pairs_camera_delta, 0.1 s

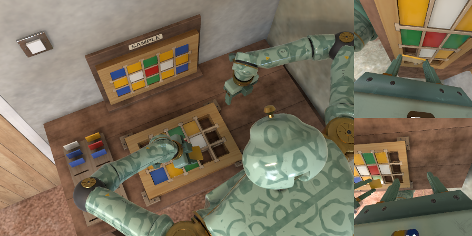R 219 -81 1310, 2 42 91, 84 -50 22, 72. L 53 134 1353, 49 17 86, -28 -90 34, 55. Base. Camera 1384, -2 -42 -91

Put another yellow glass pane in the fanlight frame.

R: position x=+0 y=+0 z=+0 | L: position x=+36 y=+7 z=+27 rotation rx=-1.8 ry=+3.4 rz=-8.1 grip=-10 | base forward=+0 left=+0 turn_left=+0.0
